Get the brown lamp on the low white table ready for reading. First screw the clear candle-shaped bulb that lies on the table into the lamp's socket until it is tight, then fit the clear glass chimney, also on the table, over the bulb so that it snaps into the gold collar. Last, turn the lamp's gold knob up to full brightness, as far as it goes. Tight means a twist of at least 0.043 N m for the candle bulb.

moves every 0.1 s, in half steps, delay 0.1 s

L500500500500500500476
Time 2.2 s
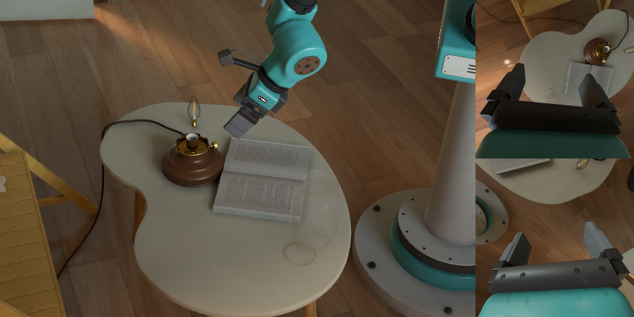C539 R535745707469593479406474523094 L507729567445583508517502598094

L499506513
L494518531500502500500
L490530555
L487540575500504500500
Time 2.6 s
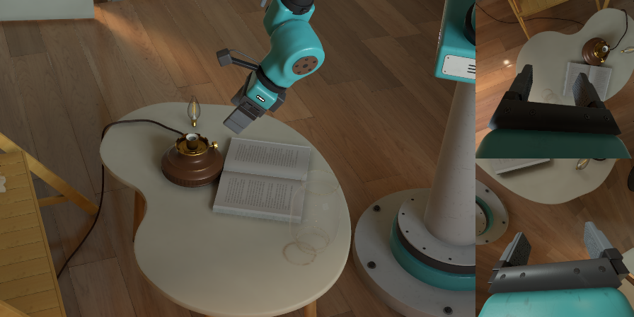C539 R535745707469593479406474523094 L505734576445583508518502598070

L484546586500506500500
L484548589501506499500
L484546589501504499500
L483548590500504500500
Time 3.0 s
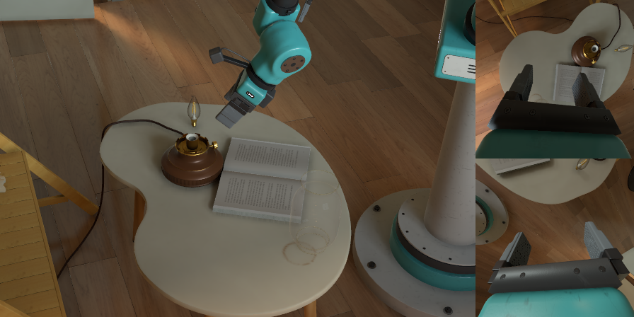C539 R535745707469593479406474523094 L502743593446584511522502598070

L484548592500506500500
L485548590
L485548590501504499500
L484548592501506499500
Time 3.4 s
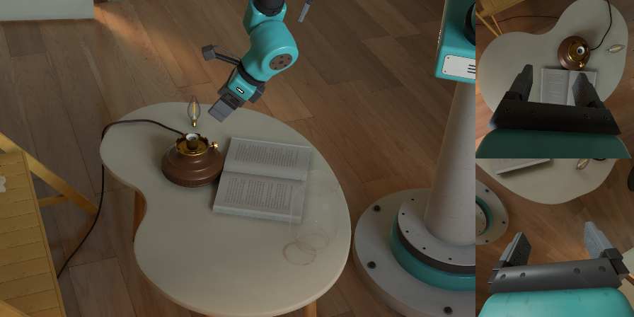C539 R535745707469593479406474523094 L498754613447584512525502597070

L484548589501506501500
L484548589501504501500
L484548589500504500500
L484546589500506500500
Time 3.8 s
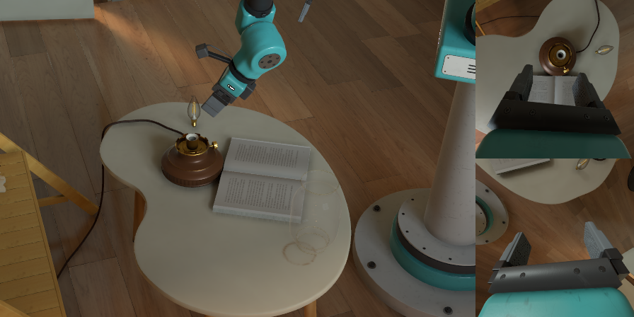C539 R535745707469593479406474523094 L494765632447584515529501596070

L484548592501506499500
L484548592501506499500
L485546588
L484546589500504500500
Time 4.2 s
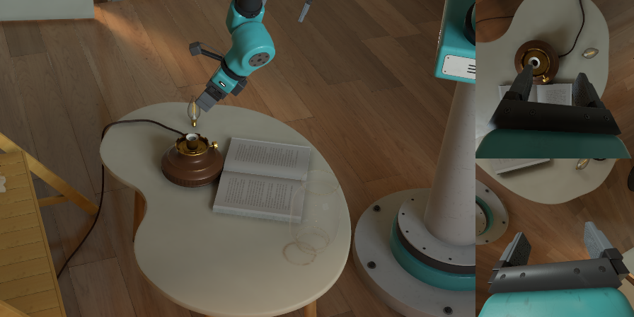C539 R535745707469593479406474523094 L489777655448584517533501595070

L484548589500506500500
L485548588500506500500
L485540579503504500500
L488532565503504500500
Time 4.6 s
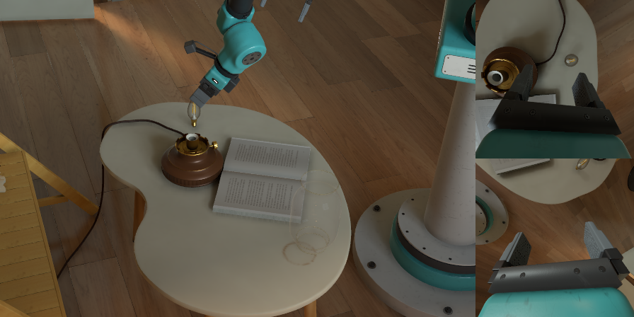C539 R535745707469593479406474523094 L486785671449584519536500593070

L493522541
L496510518
L499502504
hold
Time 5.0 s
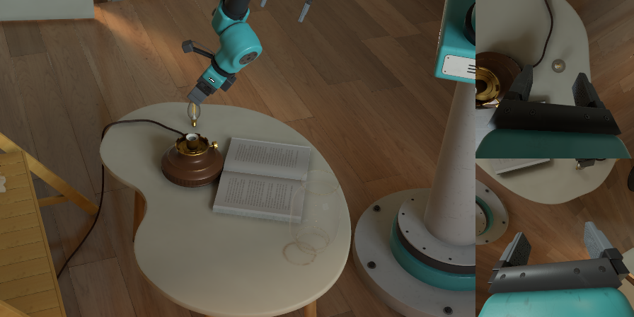C539 R535745707469593479406474523094 L485788677449584520537500593070

hold
L497520506500500500480
L494542514
L491558520
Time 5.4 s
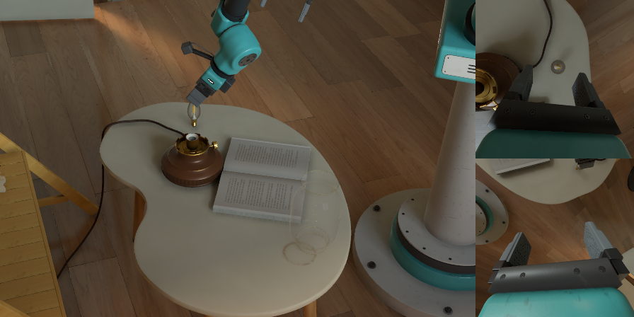C539 R535745707469593479406474523094 L484794679449584520537500593070

L489564520
L489558517500502500500
L484544513
L482536510
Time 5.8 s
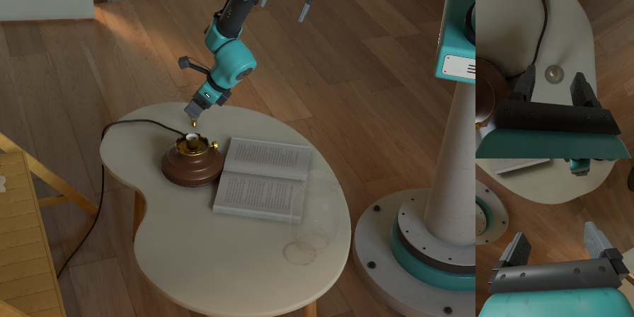C539 R535745707469593479406474523094 L482805682450584520538500593053

L483532508
L487520507
L493508501
hold
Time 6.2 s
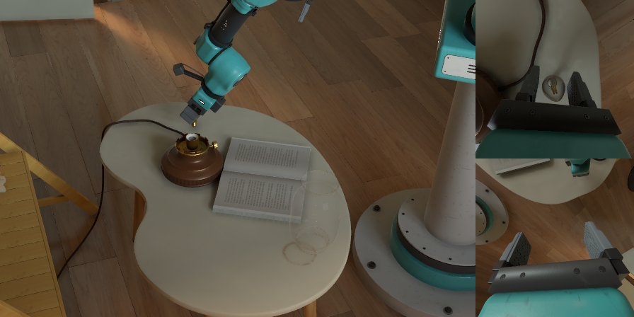C539 R535745707469593479406474523094 L479810683450584520538500593050

hold
hold
hold
hold
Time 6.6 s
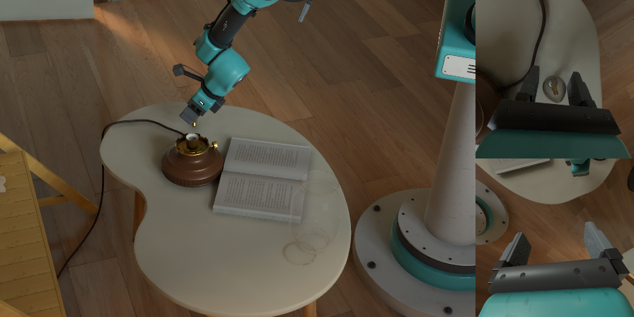C539 R535745707469593479406474523094 L479810683450584521538500593050

L500500500500498500497
L499500499
hold
L500502500500500500497
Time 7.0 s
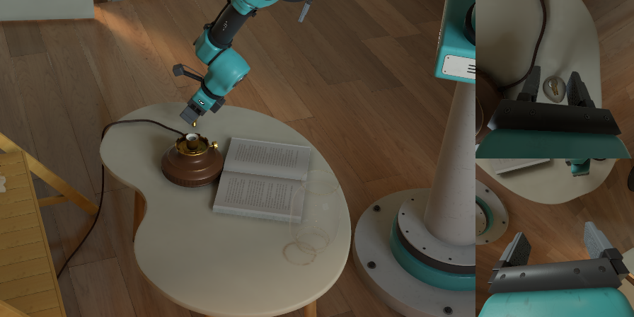C539 R535745707469593479406474523094 L479810683449584520537500593047

hold
L500500500500500500497
hold
L500500500500500500497
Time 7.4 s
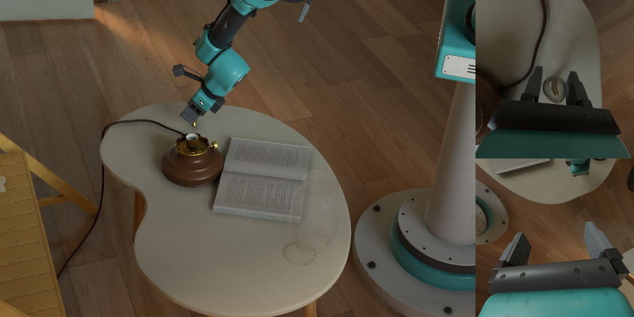C539 R535745707469593479406474523094 L479810683449584520537500593041

L500500500
L500500500500500500497
hold
L500500500500500500497
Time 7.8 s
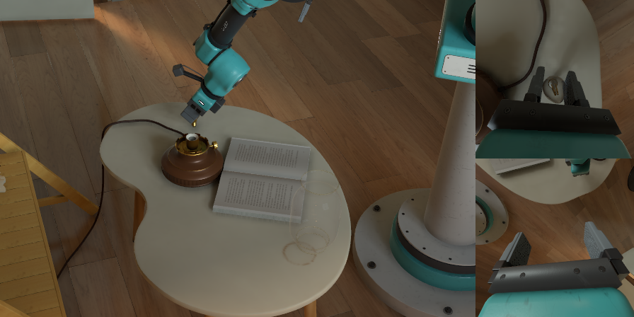C539 R535745707469593479406474523094 L479810683449584520537500593035

L500494497500496500500
L499478490500488500497
L499460482500480500500
L500444472500472500500
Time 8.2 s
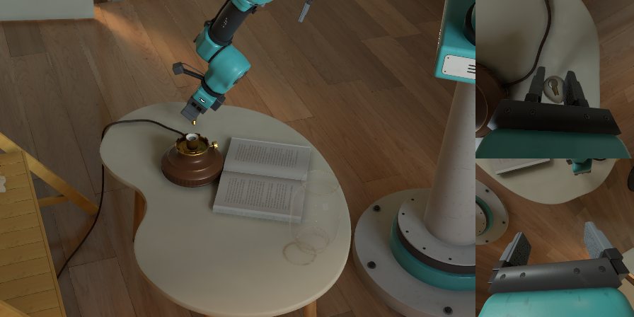C539 R535745707469593479406474523094 L479805681448584516529500596033

L500434466500466500500
L499430465500464500500
L500432463499464499500
L500440460499462499500
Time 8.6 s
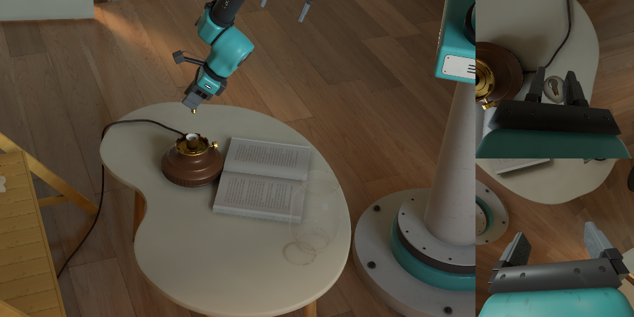C539 R535745707469593479406474523094 L479790673446584502503500600033

L500452458500462500500
L500464455500462500500
L502476451500462500500
L502490451500464500500
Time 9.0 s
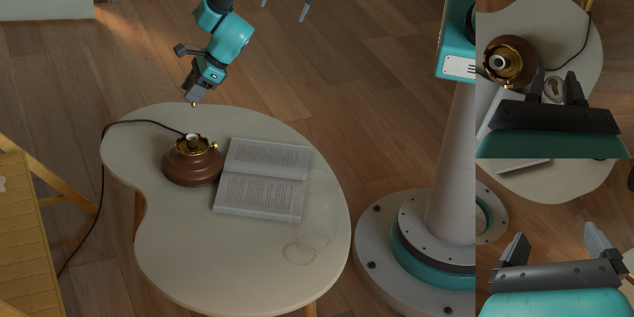C539 R535745707469593479406474523094 L479782662448584484471500596033

L500496449500464500500
L500500446500464500500
L502504445500464500500
L502504445500462500500
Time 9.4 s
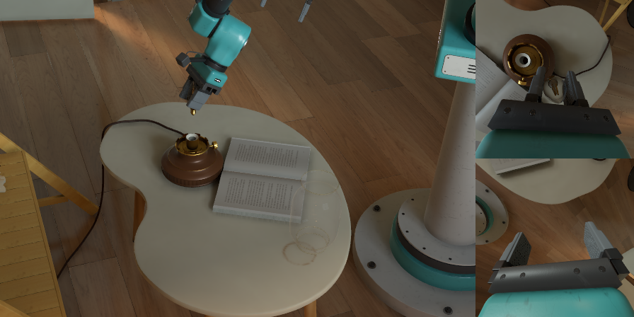C539 R535745707469593479406474523094 L480782651453584472449500586033

L503504446499462499500
L503504446499464499500
L503504452500468500500
L503502458500472500500
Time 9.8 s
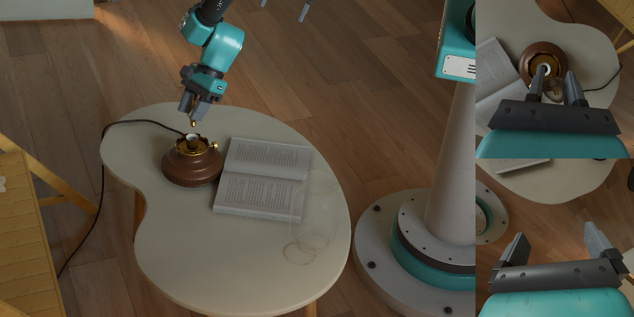C539 R535745707469593479406474523094 L480783640463584460427500569033

L503502469500478500500
L502500484
L500500494
L499500499500500500500
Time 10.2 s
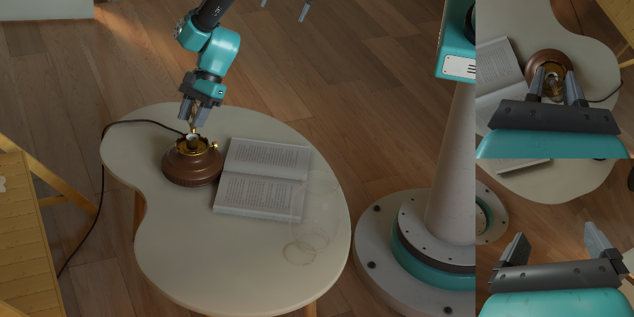C539 R535745707469593479406474523094 L481783636467584457421500561033

hold
hold
hold
hold
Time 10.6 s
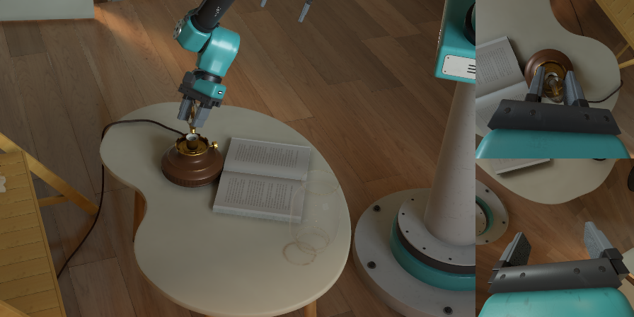C539 R535745707469593479406474523094 L481783635467584457421500561033

hold
L499504499
L500510497
L500512497
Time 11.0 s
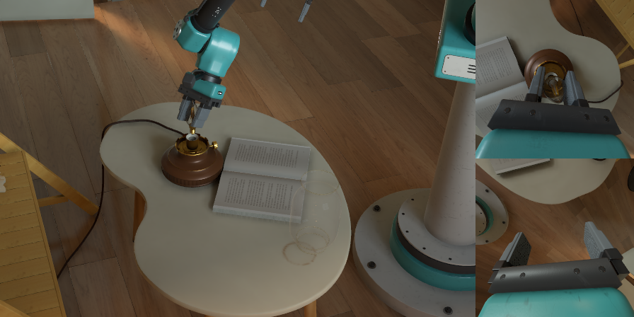C539 R535745707469593479406474523094 L481784635467584457421500561033

L499510499
L500510500
L500512500
L500512500
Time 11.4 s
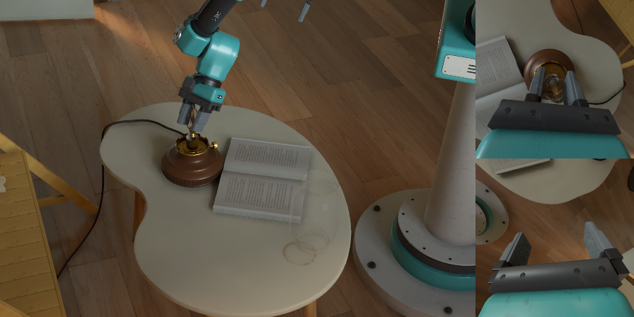C539 R535745707469593479406474523094 L481786635467584457421500561033

L500512500
L500510500
L500510500
L500510500
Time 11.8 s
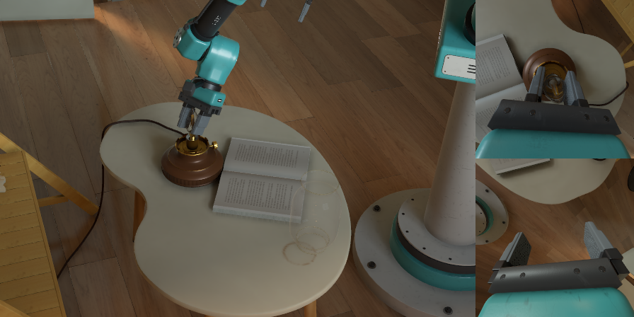C539 R535745707469593479406474523094 L481789635467584457421500561033

L500512500
L500512500
L500512500
L500512500
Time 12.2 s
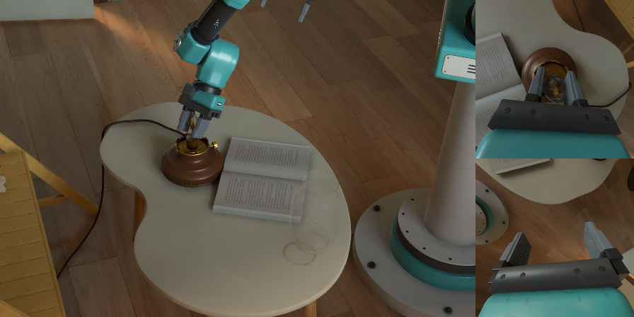C539 R535745707469593479406474523094 L481792635467584457421500561033

L500510500
hold
L500500500
hold
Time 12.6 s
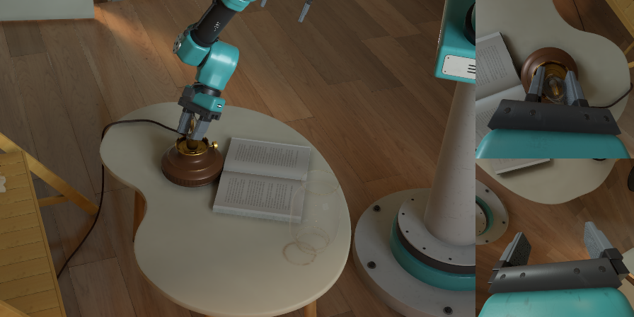C539 R535745707469593479406474523094 L481792635467584457421500561033

hold
hold
hold
hold
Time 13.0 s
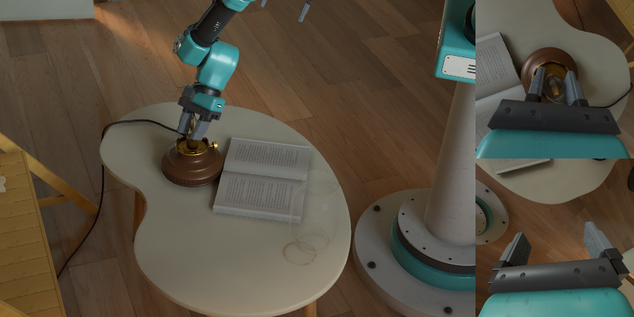C539 R535745707469593479406474523094 L481792635467584457421500561033

L501500501500504500500
L501500501500512500500
L500502503500520500500
L499502501500528500500
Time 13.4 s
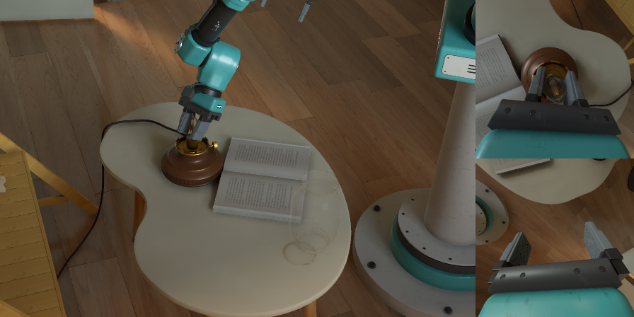C539 R535745707469593479406474523094 L480792635463584460426500567033

L499502504500532500500
L499502504500532500500
L499502504500532500500
L499502504500534500500
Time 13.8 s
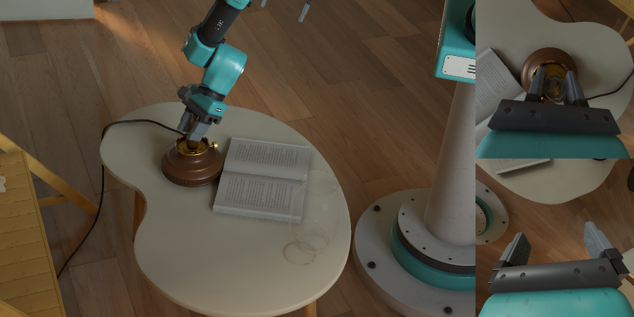C539 R535745707469593479406474523094 L480792636454584470445500583033

L499502504500534500500
L499502504499534499500
L499502504499534499500
L500502506500534500500
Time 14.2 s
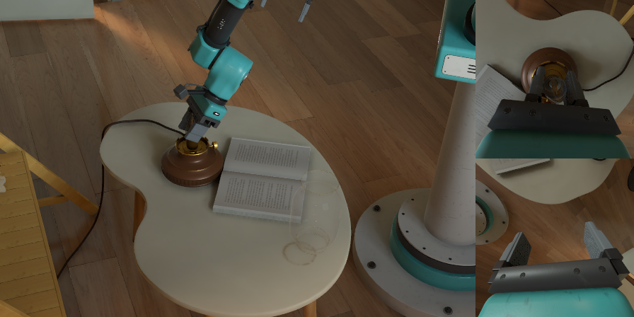C539 R535745707469593479406474523094 L479792636447583484471500596033

L500502506500530500500
L500502503500524500500
L500500503501518499500
hold
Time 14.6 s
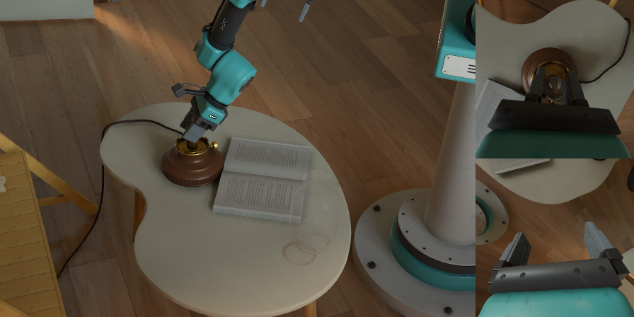C539 R535745707469593479406474523094 L479792637446584493486500599033

L501500501499502499500
hold
hold
L501500501500500500514
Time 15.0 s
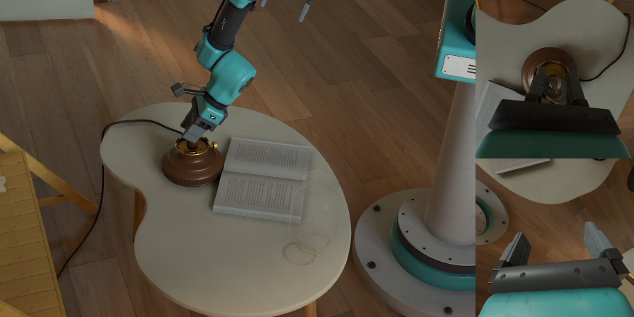C539 R535745707469593479406474523094 L479792637446584493487500599033

hold
hold
hold
hold
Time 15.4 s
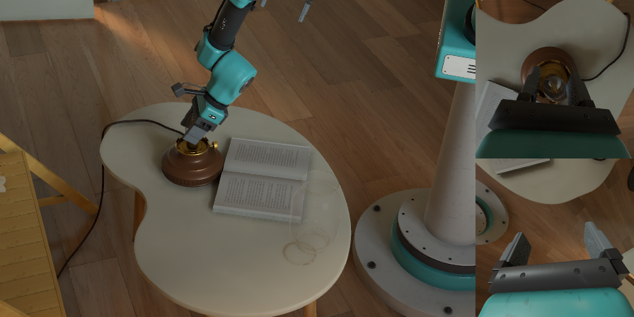C539 R535745707469593479406474523094 L480792637446584493488500599047

L500500500504492493500
L501500499510484482500
L504500499514480477500
L504500499516474476500
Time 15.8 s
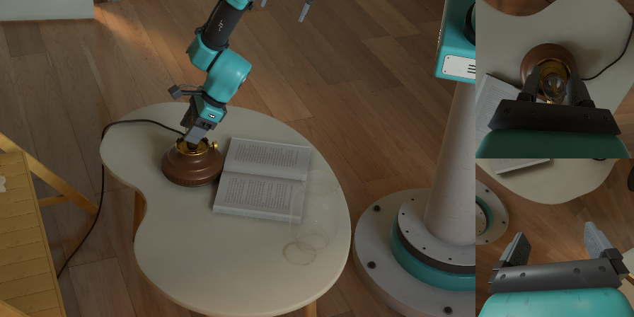C539 R535745707469593479406474523094 L480792637458590494475495597047

L504500501516470476500
L503498500517468477500
L503498500517462477500
L504498499517450475500
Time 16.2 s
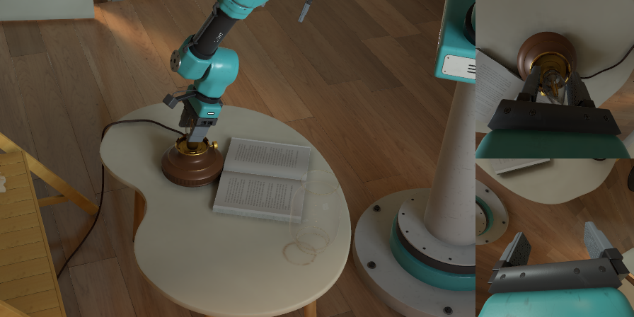C539 R535745707469593479406474523094 L481792637473596495452491587047

L507498501517444472500
L506498500516432470500
L506498500513418470500
L506498500510406479500
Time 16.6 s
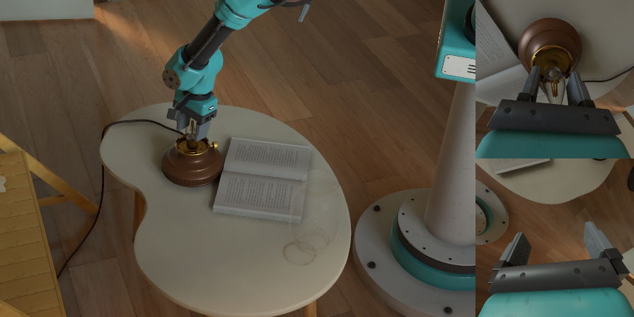C539 R535745707469593479406474523094 L482791638496600499413498550047

L503500500504400493500
L500500500501396499500
L500500500501396501500
L500500500501396501500
